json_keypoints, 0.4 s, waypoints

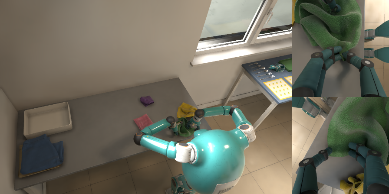R 344 -89 19, 2 1 -100, 76 65 2, 41, tips 0 -30 146, 12 28 147, -12 29 147. L 348 68 35, 2 -40 -92, -100 2 -4, 0, tips 0 13 145, 12 -5 145, -12 -2 146. Base. Camera -417 714 1567, 60 -26 -76, -32 -95 7
{"right": {"points": [341.0, -90.3, 139.2, 320.6, -109.0, 18.5, 366.7, -69.2, 19.9], "thumb": [0.0, -29.5, 145.5], "index": [11.5, 28.5, 146.9], "middle": [-11.5, 28.7, 146.7]}, "left": {"points": [344.9, 115.4, 144.6, 337.8, 67.9, 34.2, 357.8, 67.4, 35.0], "thumb": [0.0, 12.6, 144.8], "index": [11.5, -4.9, 145.4], "middle": [-11.5, -2.3, 145.6]}, "base": [0.0, 0.0, 0.000]}

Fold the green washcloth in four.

{"right": {"points": [344.2, -88.3, 137.2, 329.5, -102.0, 16.7, 364.2, -72.1, 17.8], "thumb": [0.0, -22.0, 145.5], "index": [11.5, 19.5, 146.9], "middle": [-11.5, 21.0, 146.7]}, "left": {"points": [345.1, 115.4, 144.8, 338.0, 67.8, 34.4, 358.0, 67.3, 35.1], "thumb": [0.0, -15.6, 128.2], "index": [11.5, 15.7, 134.1], "middle": [-11.5, 19.3, 132.8]}}
